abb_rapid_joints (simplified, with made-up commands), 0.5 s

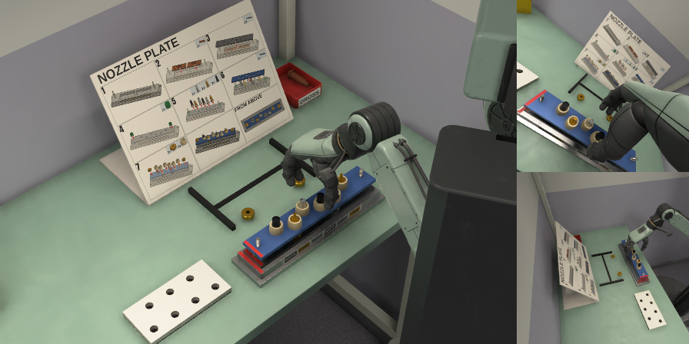R joints -48 -5 128 6 -86 -9, 336 343 122, 0 0 -100, 53 85 0, 75, tips 19 9 149, 31 103 150, 8 103 150, -13 49 79. Torso joints 755. Base. Camera -728 100 1235, 68 22 -70, 30 -96 -2
MoveAbsJ [-47.9,-5.3,127.8,5.9,-86.0,-8.8], v10, fine, tool0;
g_MoveTo 75.1;
Set_thumb [19.3,9.0,148.6];
Set_index [30.8,103.4,150.3];
Set_middle [8.3,103.0,150.2];
Set_ring [-13.3,48.9,79.1];
Set_torso [754.8];
Set_base [0.0,0.0,0.0];

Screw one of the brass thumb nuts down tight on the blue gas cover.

MoveAbsJ [-47.9,-4.9,128.1,6.0,-86.8,-8.8], v10, fine, tool0;
g_MoveTo 75.6;
Set_thumb [19.3,-4.0,149.6];
Set_index [23.6,117.5,150.3];
Set_middle [6.3,66.7,128.0];
Set_ring [-13.3,48.9,78.7];
Set_base [-0.1,0.0,0.0];
